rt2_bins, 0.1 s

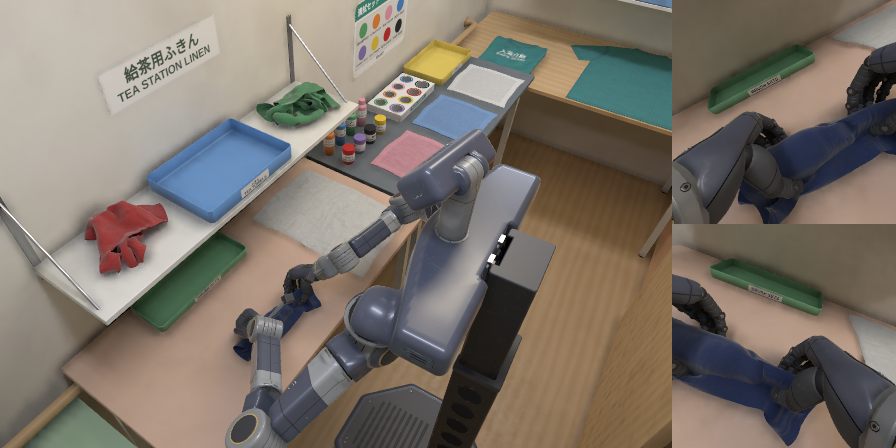R 436 16 23, 4 34 -94, 99 -12 0, 23, tips 16 26 125, 21 63 125, 4 65 126, -13 64 122, -28 64 109. L 454 154 22, -4 -29 -96, -99 13 0, 59, tips 15 -2 124, 21 -76 125, 4 -76 126, -13 -73 122, -28 -90 109. Base. Camera -138 729 1279, 36 -59 -72, -85 -52 0

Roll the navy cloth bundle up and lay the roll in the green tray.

0 128 128 128 128 128 128 241 127 129 128 128 127 128 128 127 128 128 126 128 128 127 128 128 128 128 128 128 128 138 128 129 128 128 128 128 128 129 128 129 124 128 128 128 128 128 128 128
